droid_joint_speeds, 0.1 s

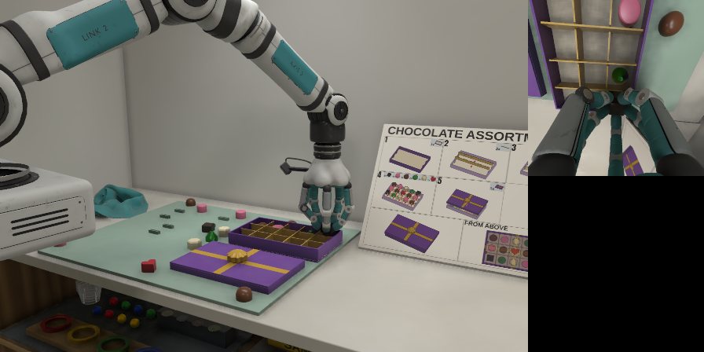R joints 11 56 70 0 53 27, 712 -125 59, 0 0 -100, 79 -62 0, 26, tips 0 -20 146, 17 -6 146, 12 17 147, -12 18 147, -17 -6 147. Torso joints 734. Base. Camera -185 -714 401, 74 64 -21, 65 -76 -1

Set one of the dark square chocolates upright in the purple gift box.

[0.00, 0.02, -0.01, 0.00, -0.02, 0.00, 0.93, 0.000, 0.000, 0.000, 0.000, 0.000, 0.000, 0.000, 0.000, 0.000, 0.000, 0.000, 0.000, 0.000, 0.000, 0.000, 0.000, 0.000, 0.000, 0.00]
